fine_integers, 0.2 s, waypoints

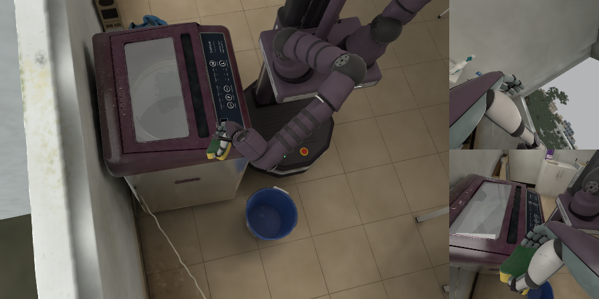R 363 -526 1069, 5 -41 -91, -92 34 -20, 71, tips 16 -1 140, 21 84 140, 4 86 140, -12 89 136, -28 82 121. L 489 78 1555, 0 -99 10, -100 0 -1, 114, tips 15 24 137, 21 -109 141, 4 -109 141, -13 -110 136, -28 -111 118. Camera 830 -706 2386, -32 14 -94, 23 97 7
36299,-52591,106936,16062,-24139,5515,7114,1569,-88,13968,2095,8447,14022,412,8605,14040,-1228,8885,13604,-2780,8184,12075,48879,7759,155489,11282,-11387,12641,11420,1505,2439,13741,2105,-10926,14062,398,-10931,14050,-1255,-10999,13595,-2803,-11108,11814

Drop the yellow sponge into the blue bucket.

42871,-50672,103887,16748,-24822,6124,5629,1496,336,13966,2086,8283,14009,410,8331,13969,-1205,8823,13604,-2777,8234,12078,48867,7750,155483,11273,-11400,12644,11420,1504,2438,13741,2106,-10926,14062,398,-10931,14050,-1255,-10998,13595,-2803,-11108,11814
